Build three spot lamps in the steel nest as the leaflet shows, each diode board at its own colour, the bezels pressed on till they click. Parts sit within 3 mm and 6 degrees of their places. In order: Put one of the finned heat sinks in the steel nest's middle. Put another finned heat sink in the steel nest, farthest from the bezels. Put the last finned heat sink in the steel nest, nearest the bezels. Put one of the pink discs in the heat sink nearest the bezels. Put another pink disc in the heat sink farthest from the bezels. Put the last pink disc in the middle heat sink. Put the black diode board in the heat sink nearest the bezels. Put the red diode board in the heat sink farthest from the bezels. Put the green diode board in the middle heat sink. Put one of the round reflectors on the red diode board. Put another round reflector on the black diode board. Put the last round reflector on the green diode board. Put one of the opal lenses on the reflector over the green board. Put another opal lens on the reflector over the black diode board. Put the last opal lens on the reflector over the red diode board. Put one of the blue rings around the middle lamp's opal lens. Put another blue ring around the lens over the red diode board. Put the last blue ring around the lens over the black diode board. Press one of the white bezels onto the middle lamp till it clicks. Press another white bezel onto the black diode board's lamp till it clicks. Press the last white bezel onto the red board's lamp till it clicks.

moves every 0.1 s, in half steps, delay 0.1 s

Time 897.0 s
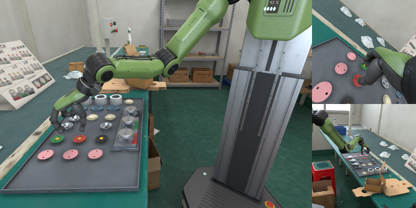C525 R430581367497600501401497484046t515516625i524578625m506578625r490540566e508535420

R445522441498484502500
R459516455498486502500
R475510476
R490504493
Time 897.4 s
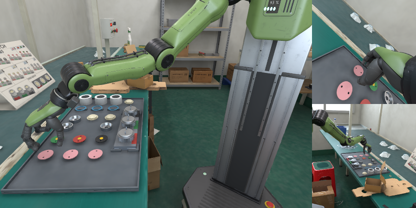C525 R420585355497600501404497473047t515516625i524577625m506578625r490540566e502524406

R500502500
hold
hold
R500512500500500500500
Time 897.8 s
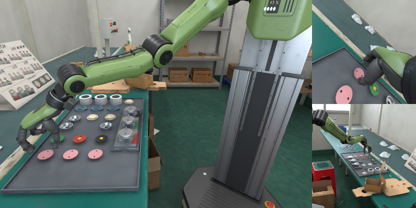C525 R419585355497600500404497472047t515516625i524577625m506578625r490540566e502524406

R500522502498500500500
R500526500
R500522500t500504500i500497500m500497500
R500516500t500506500i500496500m500495500
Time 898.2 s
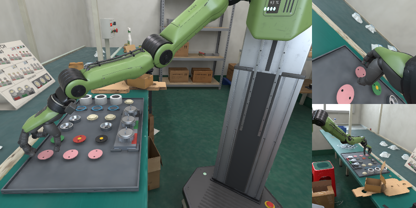C525 R419590355497600499404497472047t515516625i524577625m506578625r490540566e502523404

R502510500500500500500i500496500m500495500
Rt500505500i500496500m500495500
R500502500t500499500i500496500m500498500
Rt500504499i500499500r500500499
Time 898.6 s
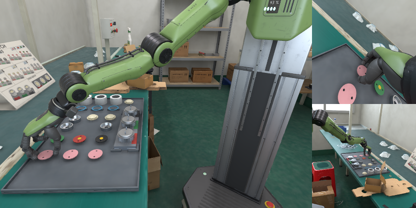C525 R419591355497600499404497472037t515521625i524573625m506573625r490540566e502523404

Ri500501500r500500497
Rt500506499i499500500m500499499
R500500500r500500497
R500492500
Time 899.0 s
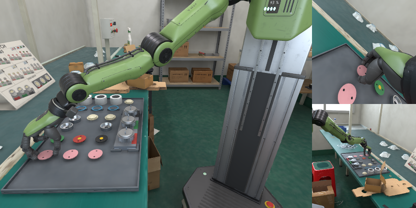C525 R419591355497600499404497472037t515521624i524574625m506573625r490540564e502523404

R500476500
R500470500502500500500t500503500i500498500m500497500r500501499
R502482500502500500500
hold
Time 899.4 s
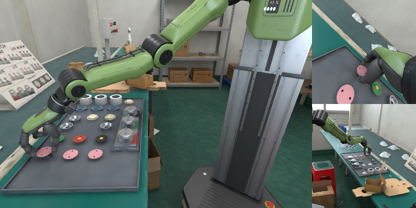C525 R419587355497600500404497472037t515521624i523574625m506573625r490540562e502524405

hold
hold
R500496500
R500484500e500486500
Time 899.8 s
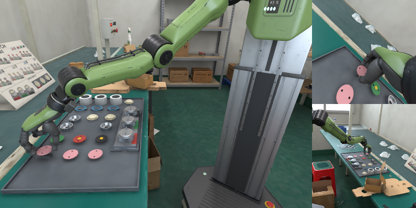C525 R419587355497600500404497472037t515521625i523573625m506573625r490541562e502524406

R500468500e500468500
R500454500e500458502
R502446500e502460504
R502448500e502460504
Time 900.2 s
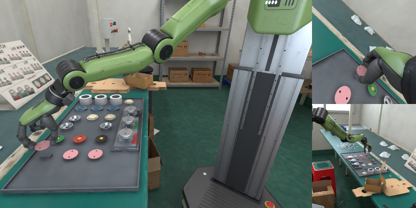C525 R419580355497600500404497472037t515521625i523573625m506573625r490541562e502517406

R500454500e500458502
R500460500e500458500
R500460500e500458500
R500460500e500458500
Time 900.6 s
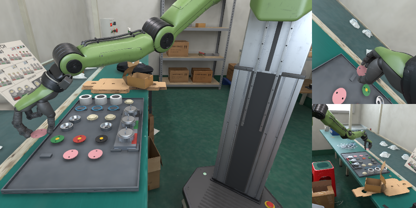C525 R419570355497600500404497473037t515521625i523573625m506573625r490541562e502508406

R500468500e500458498
R500484500e500470496
Re500486498
hold
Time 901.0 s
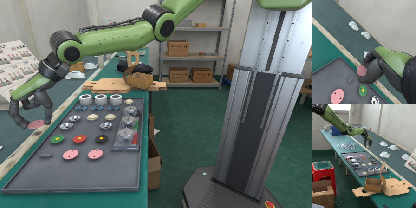C525 R419565355497600500404497472037t515521625i523573625m506573625r490541562e502502405

hold
hold
R519492519502500504500
R538488540506500506500
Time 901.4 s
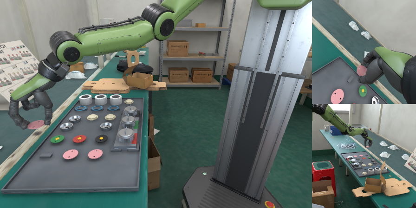C525 R419564355497600500404497472037t515521625i523573625m506573625r490541562e503504408

R558496564506500508500
R568502576505498510500
R579512583504498508500
R579514583502498508500
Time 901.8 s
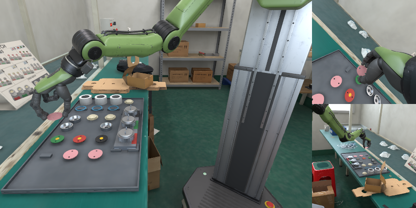C525 R431564370490599504405491471037t515521625i523573625m506573625r490541562e513518431

R579518585500498506500
R579520585498498506500
R579522585496498502500
R577522583494498500500
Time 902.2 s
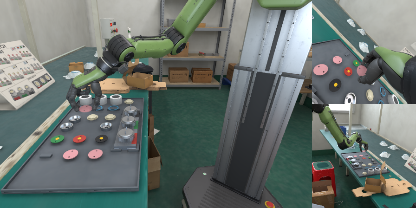C525 R447567388485599503406486470037t515521625i523573625m506573625r490541562e522519458

R575524581492498498500
R575526581492498494500
R575528581495498490500
R573530581497498486500
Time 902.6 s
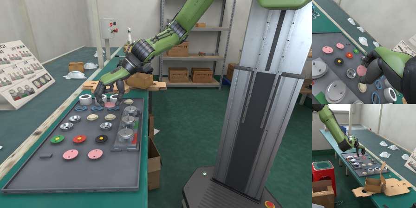C525 R463572405487599497406487470037t515521625i523573625m506573625r490541562e526509481

R562534568499500486500
R547534551501500488500
R528524528
R513510511
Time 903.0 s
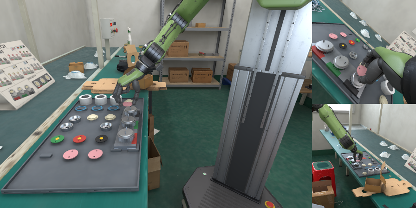C525 R474578418495600496405495470037t515521625i523573625m506573625r490541562e528501490

hold
R502500500500500500500
hold
R502500502
hold
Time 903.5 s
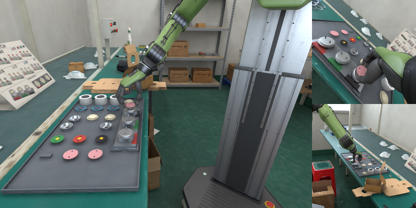C525 R475579419496600496405495469037t515521625i523573625m506573625r490541562e529501490

R500502500
R500504500
R500508500
R500510500500500500500
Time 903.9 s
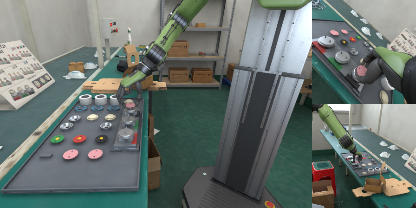C525 R475579419496600496405495469037t515521625i523573625m506573625r490541562e529502490

R500512500
R500512500m500499500
R500508498500500500500t500499500
Rt500497500i500501500m500502501
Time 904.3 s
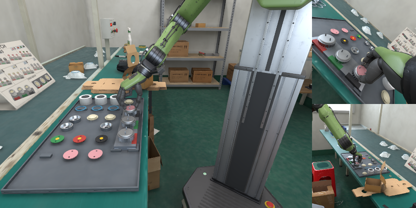C525 R475581419497600496405496469033t515523624i523572625m506571625r490541562e530504489

Rt500495500i500503500m500504501
Rt500495500i500505500m500505501
Rt500495500i500506500m500507501
Rt500496500i500503500m500508501r500500502
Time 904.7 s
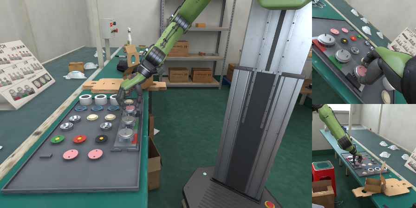C525 R475582419496600497405496469041t515518624i523576625m506573625r490541562e530504489

Rr500499503
Rm500501500r500499503
Rr500500502
hold
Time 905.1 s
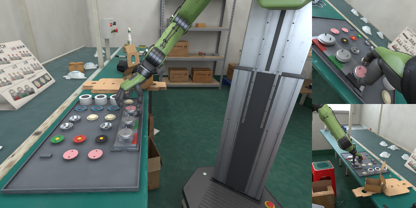C525 R475582419497600497405496469048t515515624i523578625m506579626r490540565e531504489

Rr500500501
hold
R500498500t500501500m500499500
R497478490500498502500
R493454476500498506500
R485452447502496508500
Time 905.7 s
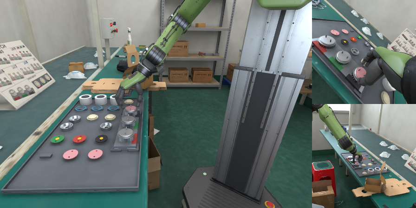C525 R475577416495600496405494468047t515515624i523578625m506578626r490540566e528502489

R477466418501494510500
R472484400504494508500
R468498394506492504500
R466508394504492500500
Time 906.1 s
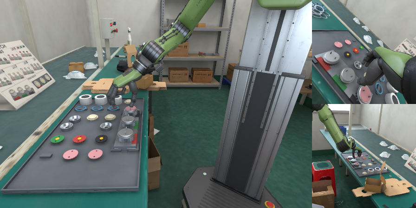C525 R469573397490599499407490464047t515516624i523578625m506578626r490540566e531517472

R466512396502492498500
R466518398502492496500
R468522400502492494500
R468526400500492494500
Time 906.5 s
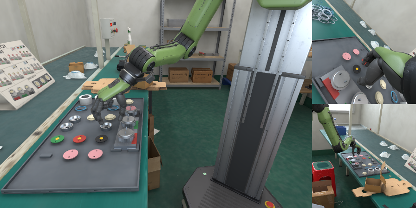C525 R462577375493600500409494458047t515516624i523578625m506578626r490540566e531527446

R468528404498492494500
R473532420496494496500
R481532445496494496500
R492522471
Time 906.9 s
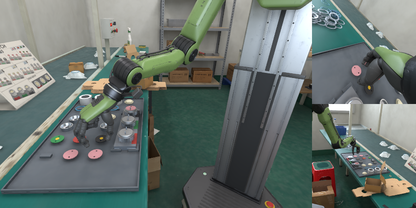C525 R457584358497600499411497454047t515516624i523578625m506578626r490540566e527526426

R497508490
hold
hold
hold
hold
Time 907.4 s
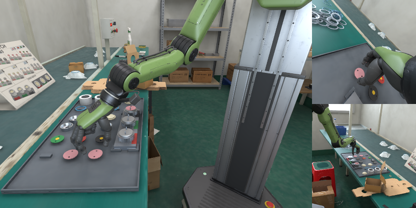C525 R456585356497600498412497453047t515516624i523578625m506578626r490540566e527526424

R500500502
R498500504
R498500502500500500500
hold
hold
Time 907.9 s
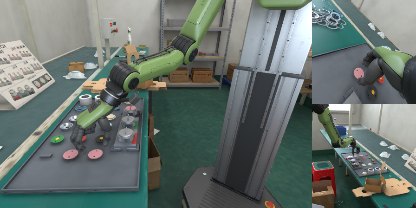C525 R456585357497600498412497453047t515516624i523578625m506578626r490540566e527526424

hold
R502512500
R502524500
R500526500500500498500
R498522500t500504500i500496500m500495500
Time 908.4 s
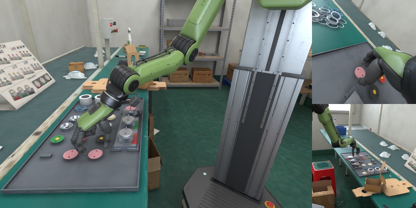C525 R456588357498600498412497453047t515516624i523578625m506578626r490540566e527526424

R500516500t500505500i500495500
R500510500t500505500i500495500m500494500
Rt500504500i500495500m500494500
Rt500499500i500495500m500494500
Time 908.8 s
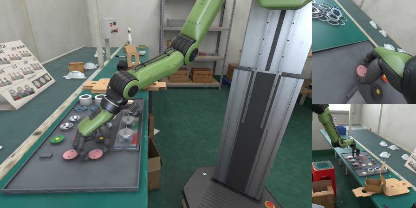C525 R456591357498600498412498453038t515520625i523573625m506573626r490540566e526525422

Rt500501500i500499500m500499500
Rt501505499m500499499r500500499
Rr500500498
Rt501506499i500498500m500498499r500500497
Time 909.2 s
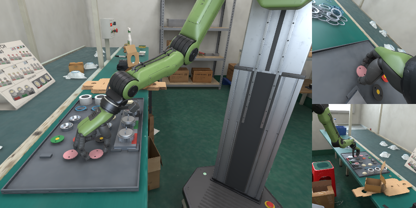C525 R456591357498600498412498453037t515519624i524572626m506571626r490540565e526525422

R502500500m500497499
Rr500501498
Rt500504499
hold
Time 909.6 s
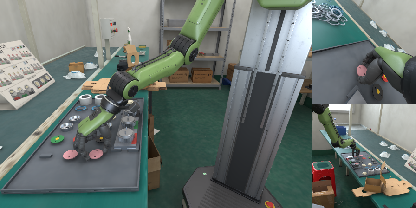C525 R456591357498600498412498453036t515520624i524572626m506571625r490541562e527525423

hold
R510480505
R519458515
R532442528500502502500
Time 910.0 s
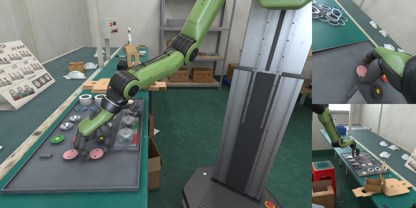C525 R457589357498600498412498453036t515520624i524572626m506571625r490541562e528526426

R546436539500502502500
R553438545500500502500
R557448548500500502500
R561470550500502500500
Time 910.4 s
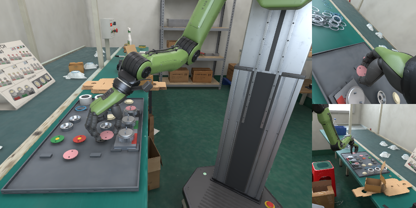C525 R467576366496600498411495454036t515520624i524572626m506571625r490541562e534528441

R559496548498502498500
R540522532498502496500
R519538515498500496500
R506530502
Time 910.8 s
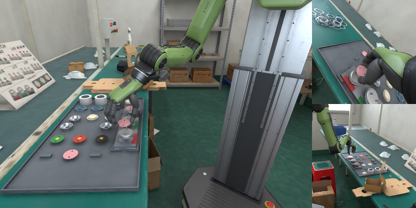C525 R476576375497600496411496455036t515520624i524572626m506571625r490541562e539529451

R502514500500500498500
hold
hold
R498500500498502500500
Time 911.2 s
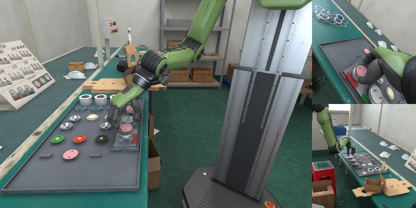C525 R477579375498600496411497455036t515520624i524572626m506571625r490541562e539529451

R498502500496502500500
R498502500
R500504500498500500500
R500506500
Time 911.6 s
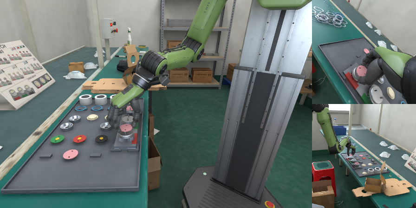C525 R477579375498600495410496456036t515520624i524572626m506571625r490541562e539529451

R500510500
R500510500
R500510498t499503500m500498500
Rt500501500i500499500m500499500
